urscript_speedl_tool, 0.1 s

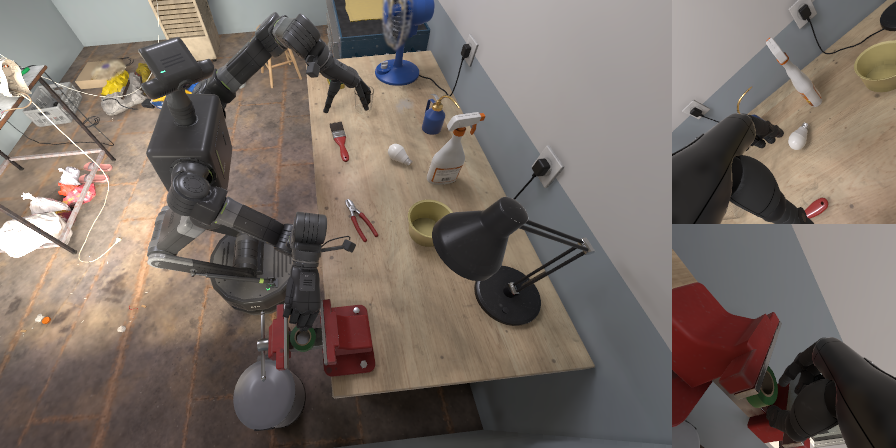R -109 719 199, -33 89 -32, 20 -27 -94, 15, tips 15 26 124, 15 67 125, 6 43 75, -10 40 66, -22 39 60. L 9 551 763, 0 100 0, -99 0 -10, 96, tips 15 12 123, 21 -106 124, 4 -106 125, -13 -107 122, -28 -104 102. Camera 1733, -3 84 54, 100 4 0

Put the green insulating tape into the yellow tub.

speedl(in_tool([0.004, 0.015, 0.025, -0.02, -0.04, 0.00]), a=5) # right
rq_move(216) # right
set_thumb([0.000, 0.000, 0.000]) # right
set_index([0.000, 0.000, 0.000]) # right
set_middle([0.000, 0.000, 0.000]) # right
set_ring([0.000, 0.000, 0.000]) # right
set_little([0.000, 0.000, 0.000]) # right
speedl(in_tool([0.000, 0.000, 0.000, 0.00, 0.00, 0.00]), a=5) # left
rq_move(0) # left
set_thumb([0.000, 0.000, 0.000]) # left
set_index([0.000, 0.000, 0.000]) # left
set_middle([0.000, 0.000, 0.000]) # left
set_ring([0.000, 0.000, 0.000]) # left
set_little([0.000, 0.000, 0.000]) # left
